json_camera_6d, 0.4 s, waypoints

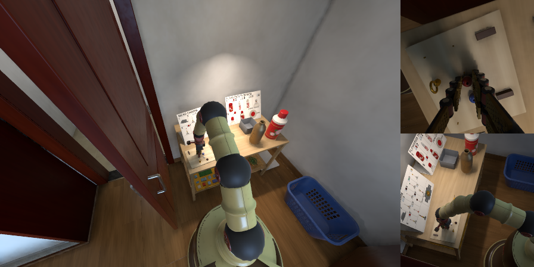R -10 180 1148, 0 67 74, -9 -74 67, 20. Camera 1001, 0 -68 -74
{"arm": {"position": [-0.010, 0.180, 1.148], "rotation": [-0.996, 0.062, -0.060, -0.086, -0.736, 0.671], "gripper": 0.020}}

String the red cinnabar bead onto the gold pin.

{"arm": {"position": [-0.011, 0.178, 1.147], "rotation": [-0.996, 0.062, -0.060, -0.086, -0.737, 0.670], "gripper": 0.000}}
